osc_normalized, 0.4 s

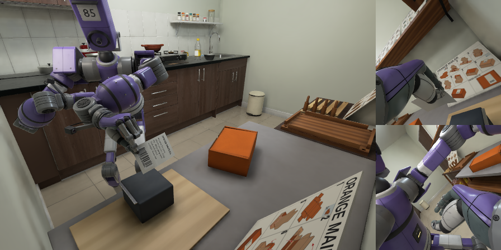R 244 -46 973, -96 16 -24, 17 99 0, 20, tips 15 29 124, 21 65 125, 4 65 125, -12 66 122. L 729 166 957, 48 54 -70, -47 -51 -72, 0, tips 18 -42 123, 21 -51 125, 6 -45 62, -10 -43 56. Base. Camera 1188 232 1238, -89 15 -43, 17 99 0

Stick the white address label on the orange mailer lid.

[0.000, -0.003, 0.001, 0.000, 0.000, 0.000, 0.57, 0.000, 0.000, 0.000, 0.000, 0.000, 0.000, 0.000, 0.000, 0.000, 0.000, 0.000, 0.000, 0.000, 0.000, 0.000, 0.000, 0.000, 0.000, 1.00, 0.000, 0.000, 0.000, 0.000, 0.000, 0.000, 0.000, 0.000, 0.000, 0.000, 0.000, 0.000, 0.176, -0.063, 0.311]
